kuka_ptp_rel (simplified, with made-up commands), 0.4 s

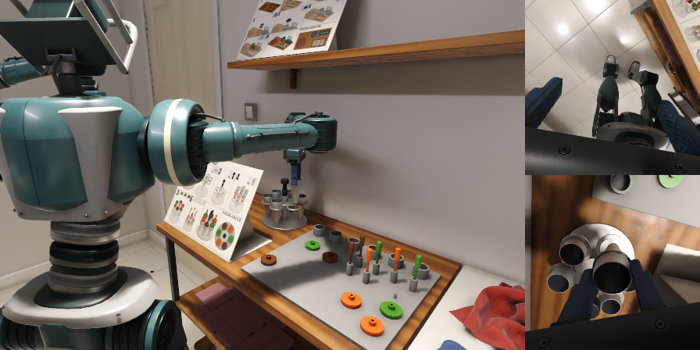R joints 91 68 -91 80 -90 91 -64, 479 -465 193, -2 0 -100, -97 24 1, 40. L joints 125 49 -87 122 125 -102 77, 309 171 389, 0 0 -100, 0 -100 0, 110. Torso joints 466. Base. Camera -552 -432 511, 96 8 -28, 8 -100 -1

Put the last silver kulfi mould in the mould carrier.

R: PTP_REL {A1 -0.18, A2 -1.17, A3 0.02, A4 -0.56, A5 -0.04, A6 -0.01, A7 0.84}
R: GRIP(30.3)
L: PTP_REL {A1 -0.08, A2 0.06, A3 -0.03, A4 -0.06, A5 -0.08, A6 -0.02, A7 -0.13}
